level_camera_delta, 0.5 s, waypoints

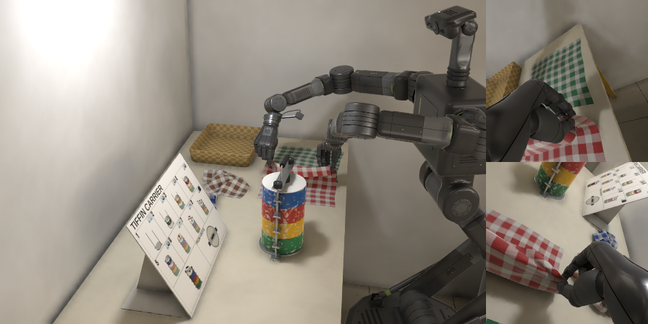R 98 868 1759, 0 100 0, -36 0 -93, 0, tips 17 38 123, 18 52 124, 6 45 63, -10 43 56, -22 42 51. L 327 868 1715, 0 100 0, 5 0 -100, 0, tips 15 -42 122, 21 -54 125, 5 -53 125, -12 -49 122, -28 -50 110. Base. Camera 954, 0 44 90, 100 0 0

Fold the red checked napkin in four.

R498503487500500500500t500518493i502484493m500500500r500500500l500500500 L497502487t502486494i499512495m500504499r500500500l500500500 B500500500
